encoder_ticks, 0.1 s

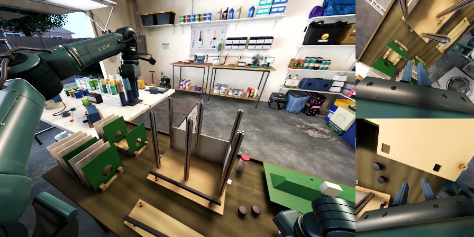R joints 97 60 -117 140 -105 74 144, 284 -206 109, 1 0 -100, -89 -46 -1, 34. L joints 121 42 -106 57 -70 111 -52, 525 368 396, -9 -4 -100, -92 -39 10, 14. Torso joints 490. Base. Head 19 31. Camera 114 30 571, 81 28 -51, 33 -94 0
3149,2726,716,3641,857,2886,3688,34,3423,2530,838,2694,1248,3310,1452,14,490,0,0,2048,2268,2396

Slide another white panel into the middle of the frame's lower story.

3149,2725,716,3641,857,2887,3690,34,3424,2558,839,2726,1250,3300,1482,20,490,0,0,2048,2268,2396
